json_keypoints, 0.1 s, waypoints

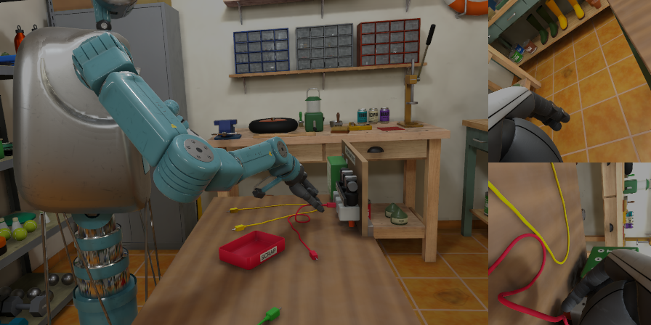R 562 -222 48, 59 -28 -76, 42 91 -1, 12, tips 15 28 124, 15 66 125, 6 43 71. L 341 285 87, -11 0 -99, -99 0 11, 96, tips 15 12 123, 21 -106 124, 4 -106 125. Base. Camera 95 -1102 371, 29 94 -20, 95 -30 -6
{"right": {"points": [492.0, -189.0, 139.2, 555.6, -236.6, 47.9, 568.9, -207.9, 47.7], "thumb": [15.0, 28.1, 124.1], "index": [15.4, 66.1, 125.1], "middle": [6.1, 43.5, 70.6]}, "left": {"points": [353.8, 284.8, 205.9, 283.5, 284.5, 92.7, 398.8, 284.5, 80.4], "thumb": [15.1, 12.0, 123.1], "index": [21.2, -105.7, 124.2], "middle": [4.1, -106.2, 125.3]}, "base": [0.0, 0.0, 0.000]}

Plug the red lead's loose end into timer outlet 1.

{"right": {"points": [482.5, -187.0, 149.6, 546.1, -233.7, 57.9, 559.2, -204.7, 57.7], "thumb": [15.2, 27.7, 124.2], "index": [14.7, 65.5, 125.5], "middle": [6.1, 43.4, 73.8]}, "left": {"points": [351.6, 284.6, 206.4, 282.8, 284.8, 92.3, 398.3, 284.8, 81.6]}, "base": [0.1, 0.1, 0.000]}
